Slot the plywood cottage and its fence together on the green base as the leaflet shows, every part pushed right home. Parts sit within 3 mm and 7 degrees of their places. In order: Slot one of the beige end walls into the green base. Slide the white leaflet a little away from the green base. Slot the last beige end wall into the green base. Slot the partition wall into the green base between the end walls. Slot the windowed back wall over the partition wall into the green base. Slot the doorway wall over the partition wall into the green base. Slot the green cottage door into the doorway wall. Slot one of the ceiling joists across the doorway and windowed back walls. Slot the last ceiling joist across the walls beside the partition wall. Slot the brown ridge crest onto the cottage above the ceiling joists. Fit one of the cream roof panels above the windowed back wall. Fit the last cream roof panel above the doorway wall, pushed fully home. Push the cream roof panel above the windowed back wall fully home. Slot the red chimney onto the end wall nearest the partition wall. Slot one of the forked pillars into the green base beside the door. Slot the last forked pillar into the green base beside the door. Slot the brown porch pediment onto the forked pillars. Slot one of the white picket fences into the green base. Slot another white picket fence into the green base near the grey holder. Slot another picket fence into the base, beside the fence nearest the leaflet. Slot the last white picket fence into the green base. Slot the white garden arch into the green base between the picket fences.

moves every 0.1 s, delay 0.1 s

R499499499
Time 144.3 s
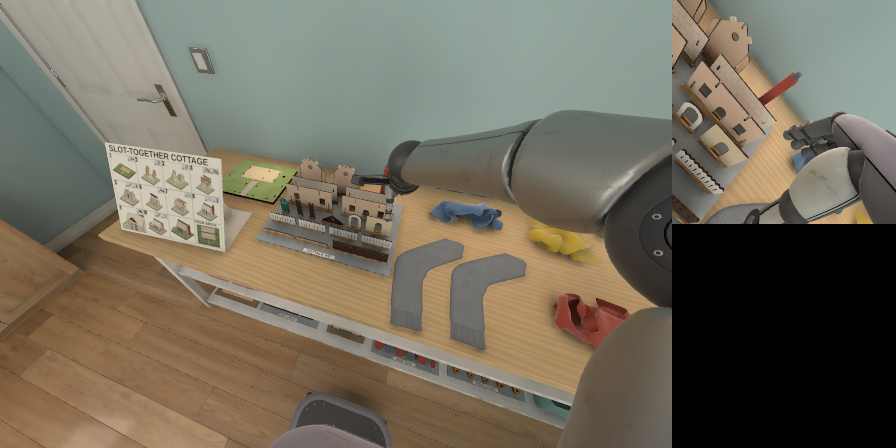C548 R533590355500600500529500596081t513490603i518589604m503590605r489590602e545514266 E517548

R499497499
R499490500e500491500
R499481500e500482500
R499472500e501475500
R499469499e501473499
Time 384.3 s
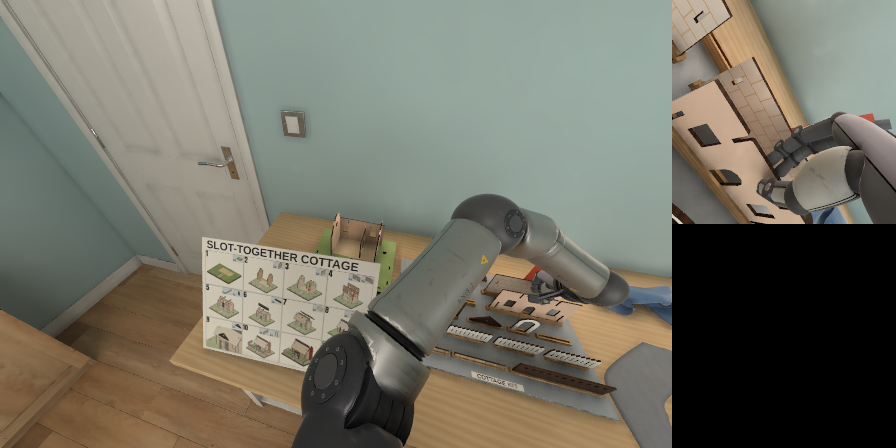C540 R633627333524597494526500596010t512528605i520551605m505550605r491534556e554549313 E425540

Rt500505500i500496500m500495500
Rt500505500i500496500m500494500
Rt500500499i500496500m500500499
Rt500500499i500495500m500500499
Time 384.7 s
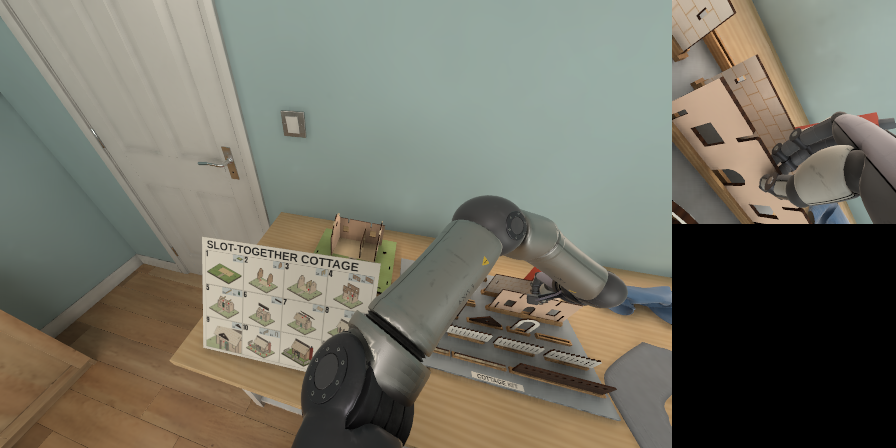C540 R633628333524597494526500596002t512532605i520547605m505546606r491534556e554549313 E425540

Rt501506498i500499499m500496498
Rt501512497i499498499m500493498r500500498
Rt502517495i499496498m499492497
Ri499494498r500500497
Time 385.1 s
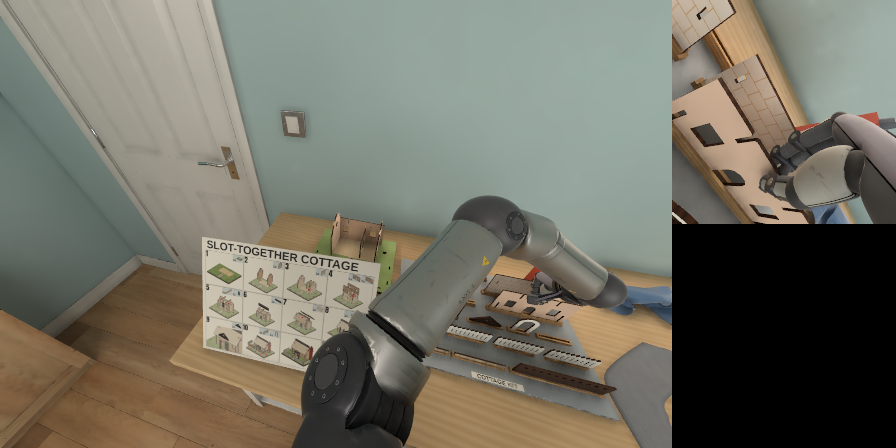C540 R633628332524597494526500596001t512532605i520546605m506545606r491534555e554549313 E425540

R498496500m499491496
R498490500r500500498
R498483499r500500498
R498476499
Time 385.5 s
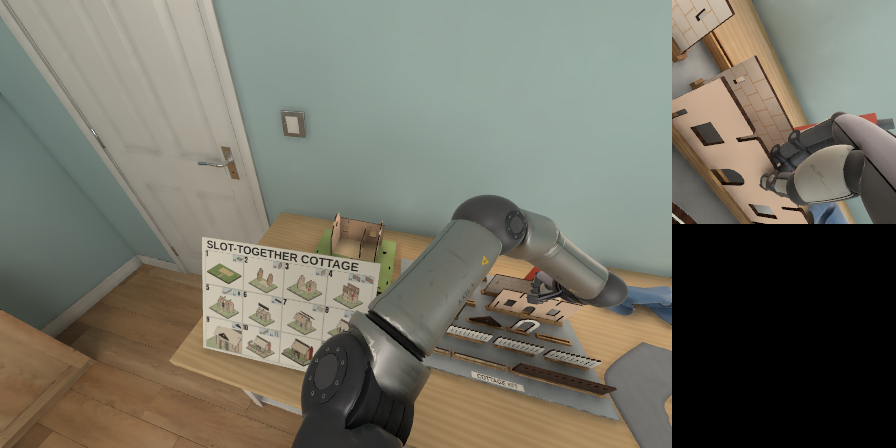C540 R633627333524597494526500596000t513533605i521545606m506545606r491534552e553549313 E425540

R499470500i498494497r500500498
R500464502
R500462504r500500498
R500461506
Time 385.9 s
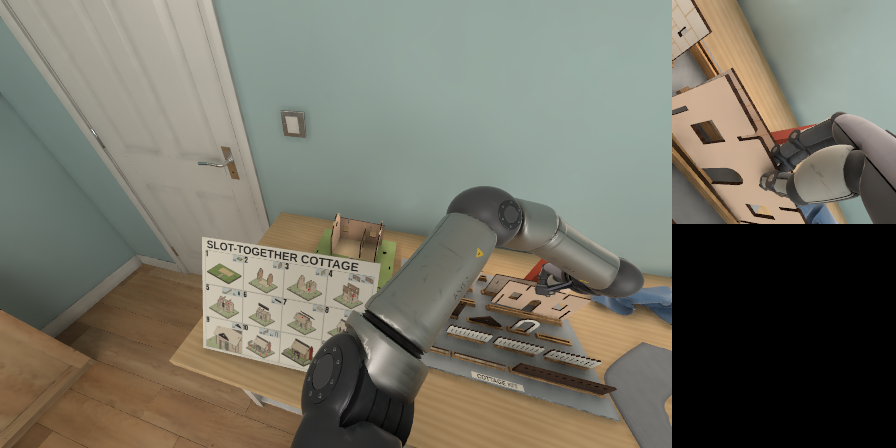C540 R633618333524597493526500596000t513533605i520545605m507545606r491534550e551546314 E425540

R501464508m498491495r500501498
R501468509
R501477507
R500486504
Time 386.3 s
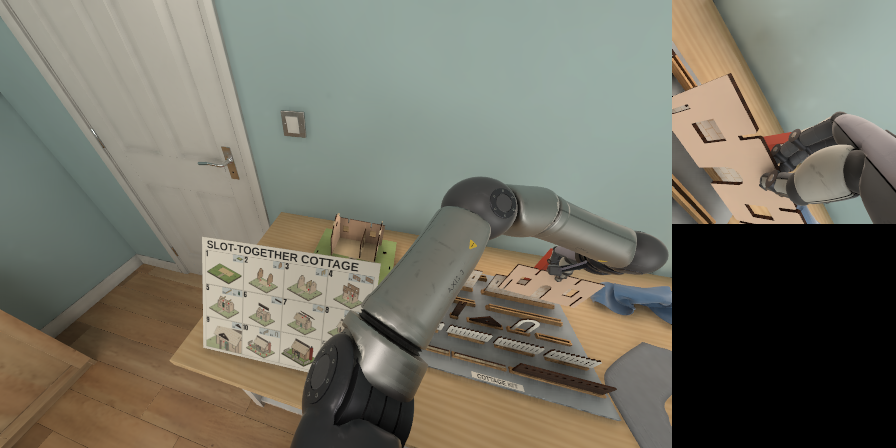C540 R634606336524597493526500596000t513533605i520545605m506545606r491535548e548542315 E425540

R499494501i498495498r500501499
hold
hold
hold
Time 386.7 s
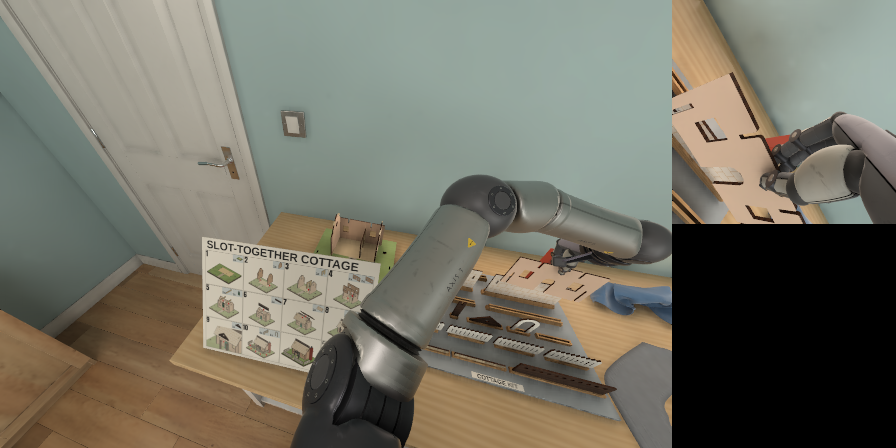C540 R634603337524597493526500596000t513533605i519546605m506544606r491536547e548542315 E425540

B502500500
B508500500
B516500500
B524500500
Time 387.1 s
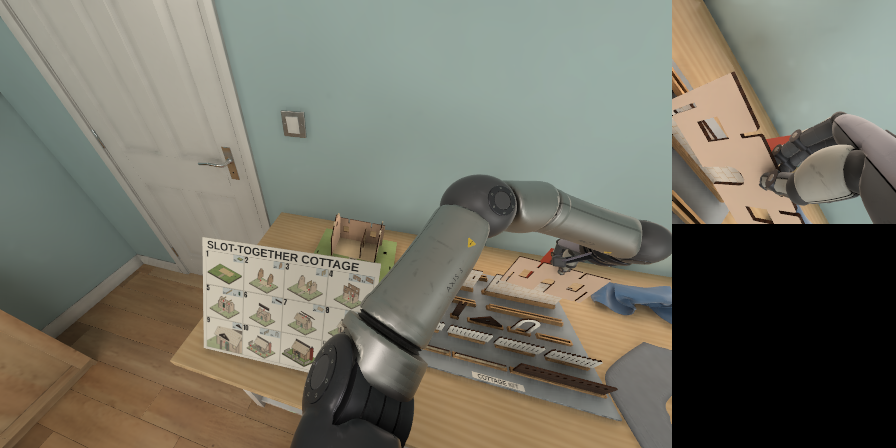C540 R634603337524597494526500596000t513533605i519546605m506544606r491536547e547542315 E425540

B532500500
B540500500
B546500500
B552500500
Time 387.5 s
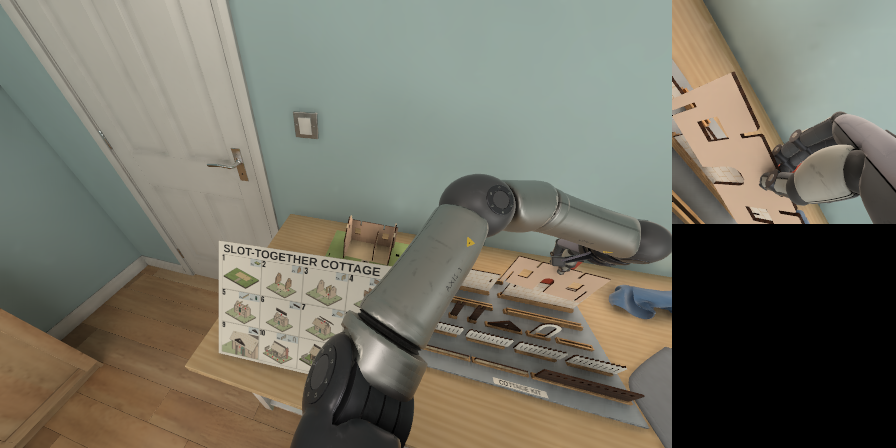C540 R633603337524597494526500596000t513533605i519546605m506544606r491536547e547542315 E425540

B557500501
B562500501
B566500500
B569500500
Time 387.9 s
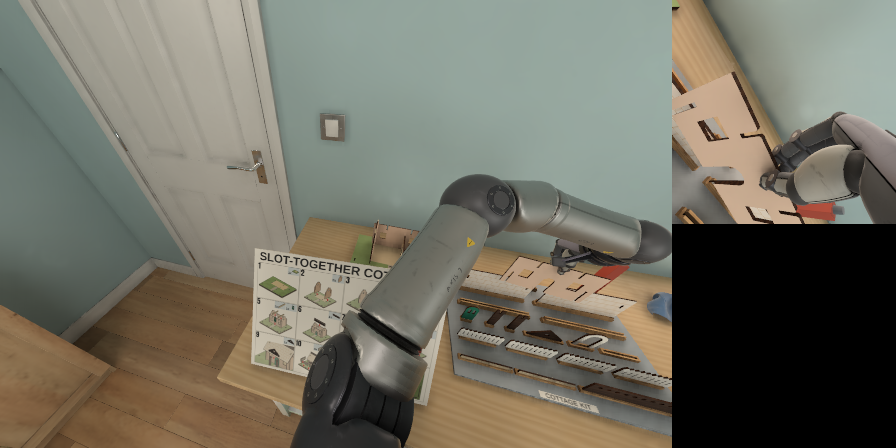C540 R634603337524597494526500596000t513533605i519546605m506544606r491536547e547542315 E425540

B570500500
B571500500
Rt500514495i500494498m498490495 B570500501
B569500501
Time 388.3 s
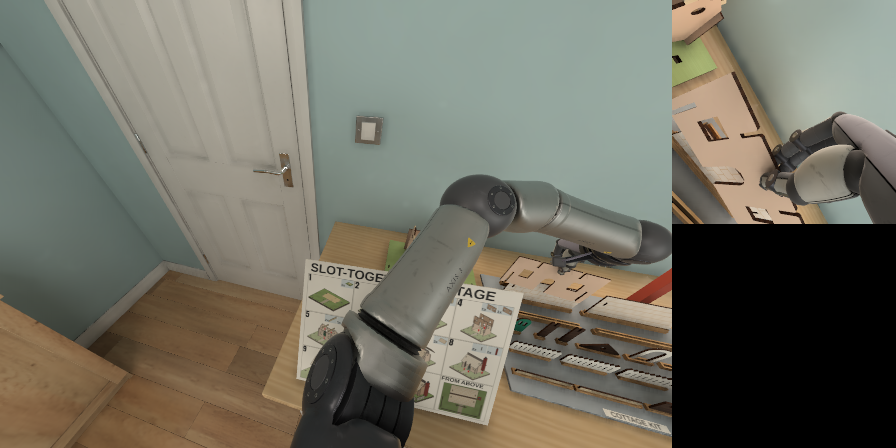C540 R634603337524597494526500596000t513533605i519546605m506544606r491536547e548542315 E425540

B567500500
B565500500
B560500500
B555500500
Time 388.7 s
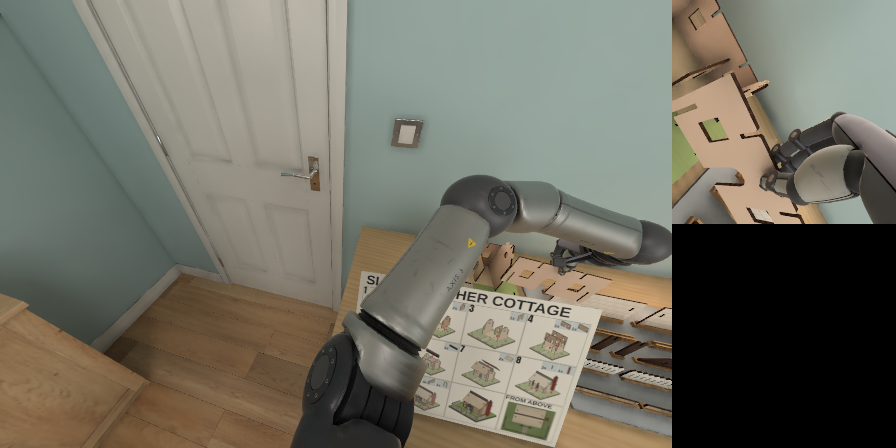C540 R634603337524597494526500596000t513533605i520546605m504544606r491536547e548542315 E425540

B549500500
B543500501
B536500501
B529500500
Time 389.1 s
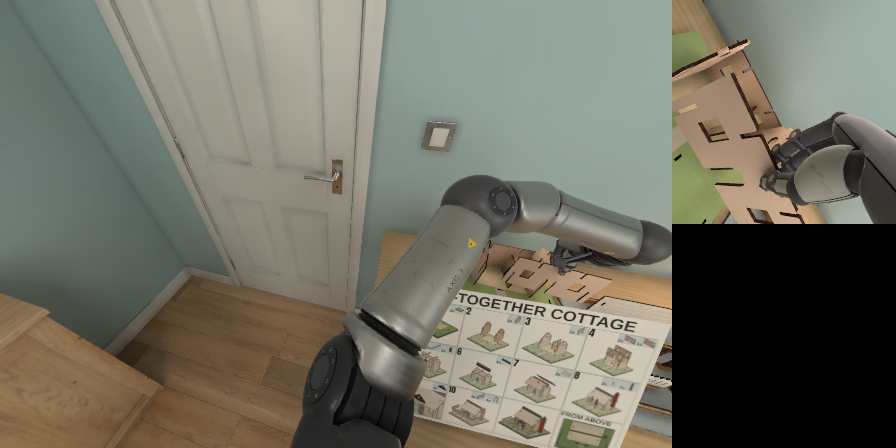C540 R634603337524597493526500596000t513533605i520546605m504544606r491536547e549542314 E425540

B521500500
B513500500
hold
hold
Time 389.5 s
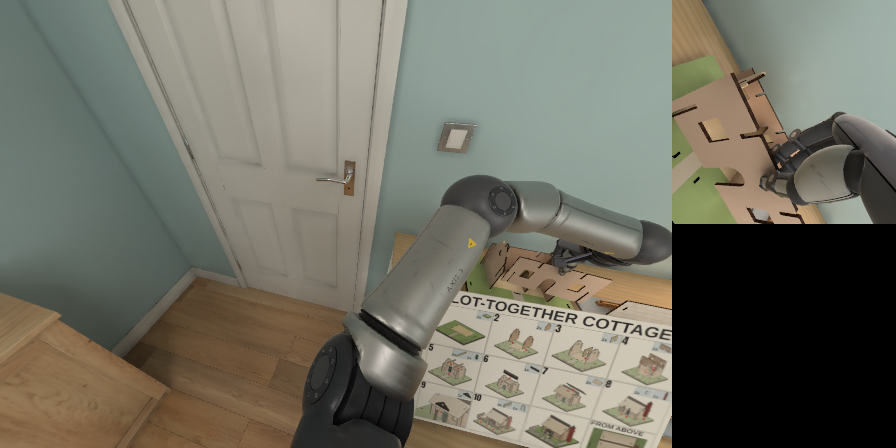C540 R634602337524597493526500596000t513533605i520546605m504544606r491536547e549542314 E425540

R501498499 B500500500
R500492502
R500484505500499499500
R502476509499498499500
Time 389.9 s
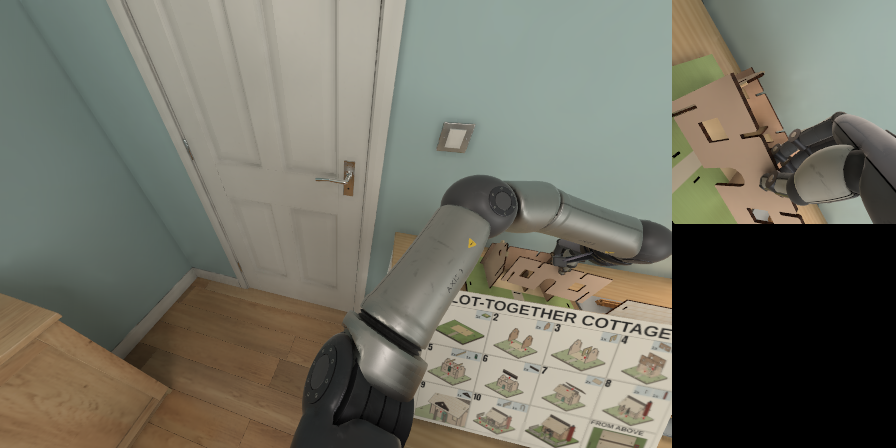C540 R634602337524597494526500596000t513533605i520546605m504544606r491536547e548542315 E425540

R505472512499497499500
R508467517499497499500
R509465521500497499500
R511471526500497498500
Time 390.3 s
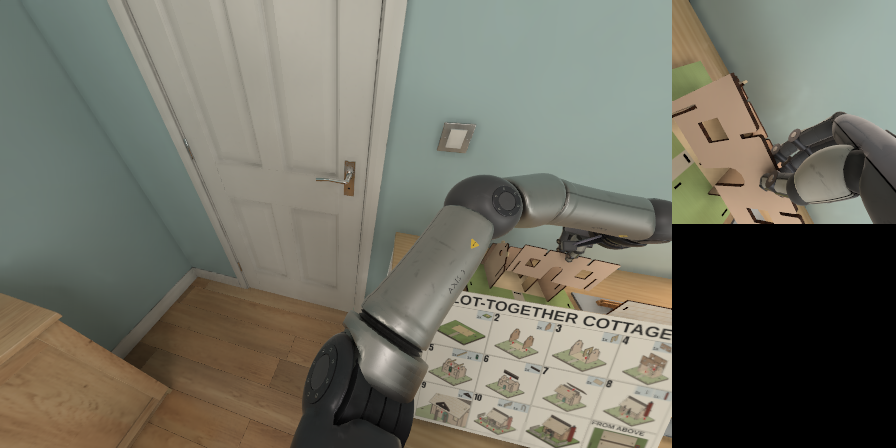C540 R636594341525597493524501597000t513533605i520546605m504544606r491536547e549541313 E425540

R513483528
R510501523t499514495i498494498
R506516515500499499500
R502521507
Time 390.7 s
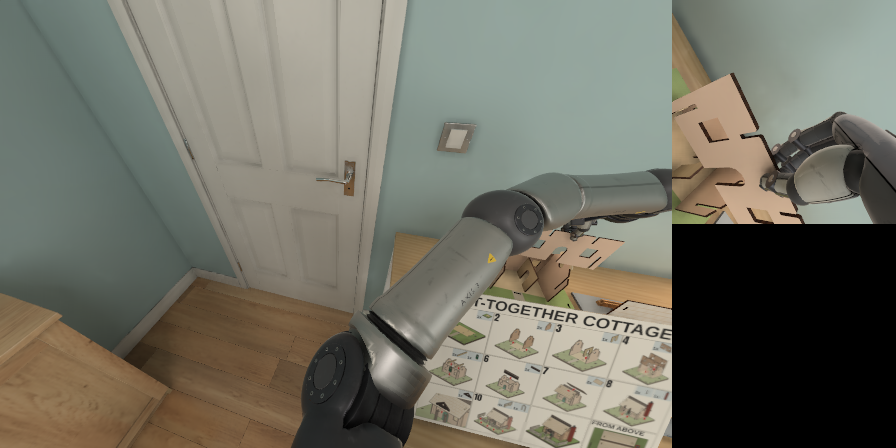C540 R641587350526596494521501598000t512533605i520546605m504544606r491536547e555546309 E425540

R499519502
R498511500
R498505499
hold
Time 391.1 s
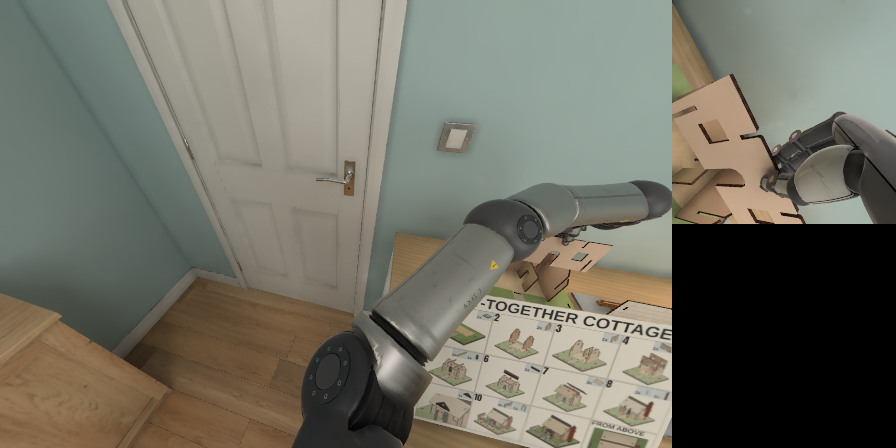C540 R641594352527596494520501598000t512533605i520546605m504544606r491536547e556549310 E425540

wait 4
R498498499
hold
hold
hold
R496503498499499502500
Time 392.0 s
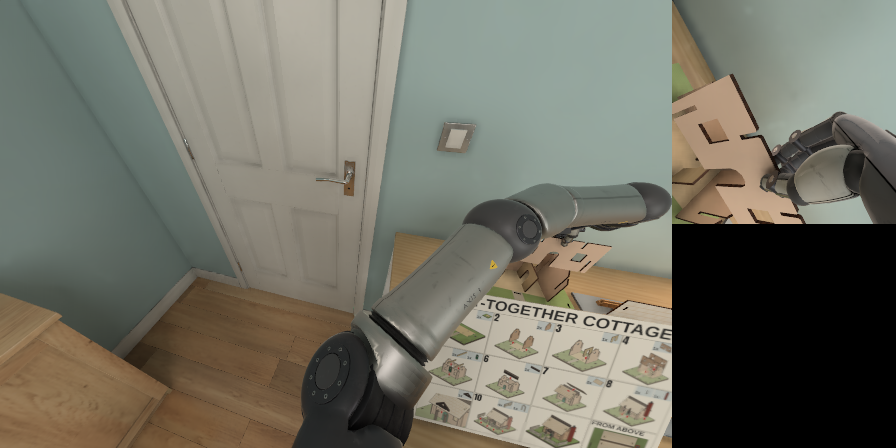C540 R641594352527596494520501598000t512533605i520546605m504544606r491536547e556549310 E425540

R495507498499498504500
R495510498499498504500
R497510498
R497506499500499501500
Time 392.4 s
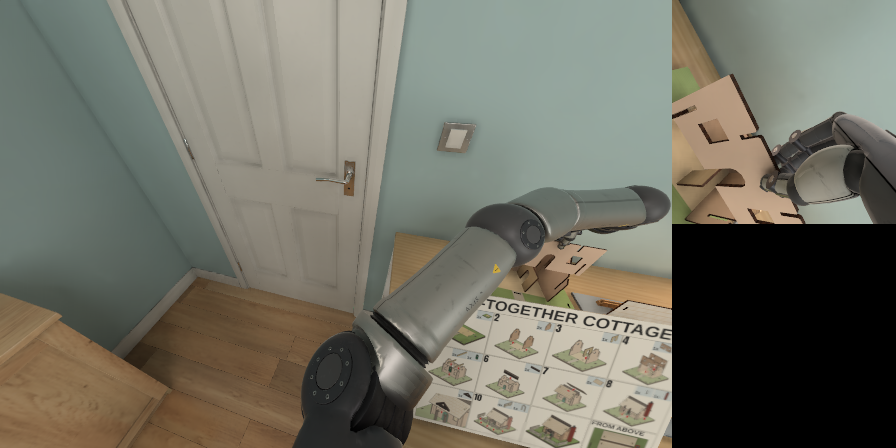C540 R640597352524597493519502598000t512533605i520546605m504544606r491536547e557550309 E425540

R498503499
hold
hold
hold
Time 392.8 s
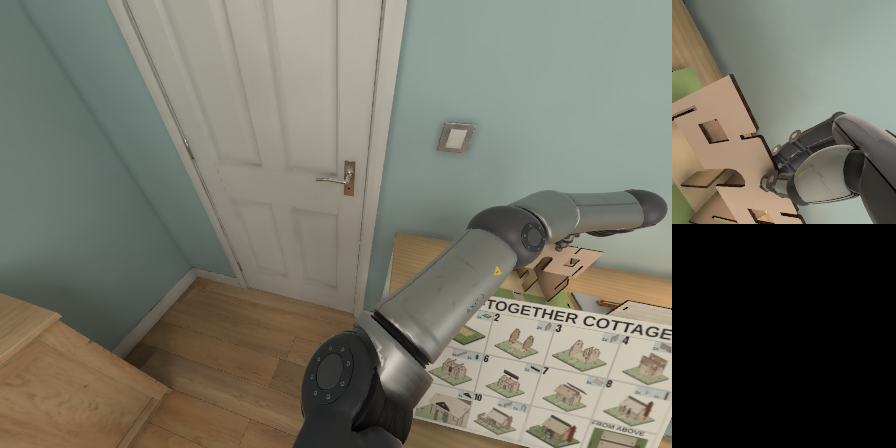C540 R640598352523597493518503598000t512533605i520546605m504544606r491536547e558551309 E425540

hold
R498499499
R498501499
R498503499
R498504499
R499504499
R499503500
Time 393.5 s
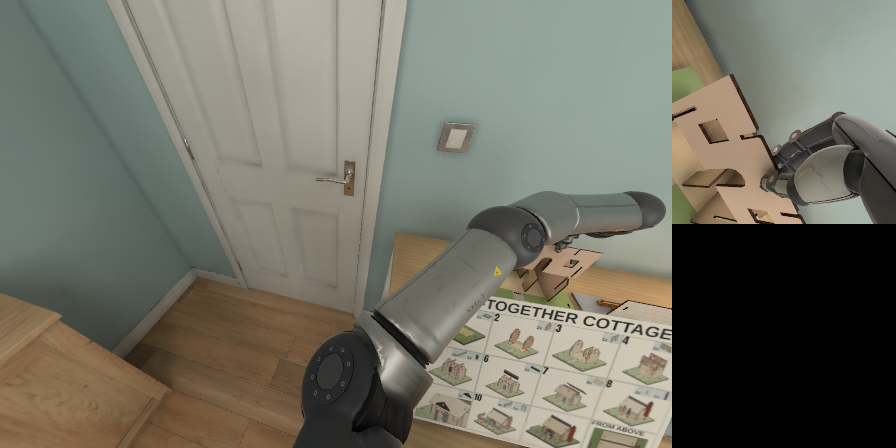C540 R640600352523597493518503598000t512533605i520546605m504544606r491536547e558551309 E425540

R499502500
R499501501
R499500502
R499500502
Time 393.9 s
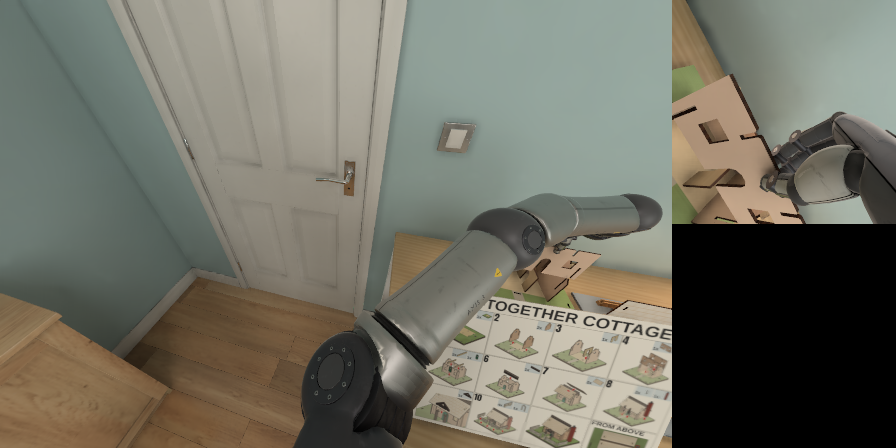C540 R641601352523597493518503598000t512533605i520546605m504544606r491536547e558552309 E425540

R499500501
R498501500
R498501499
R497502498
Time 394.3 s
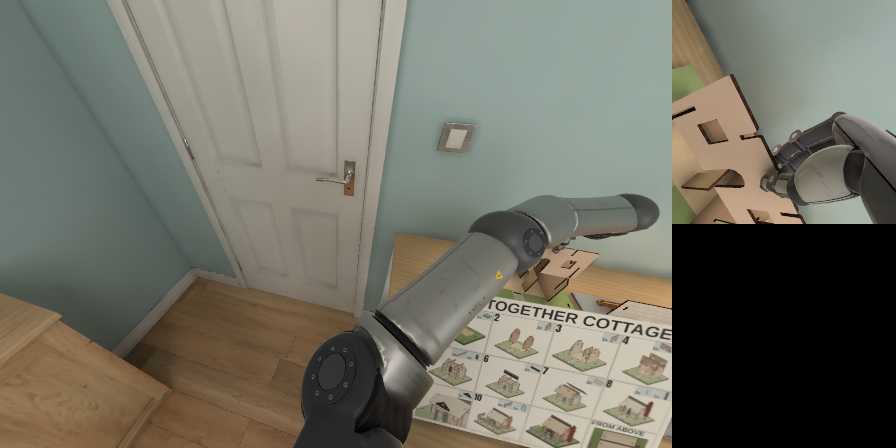C540 R641601353523597493518503598000t512533605i520546605m504544606r491536547e559553309 E425540

R497503498
R497504498
R497505498
R498507499
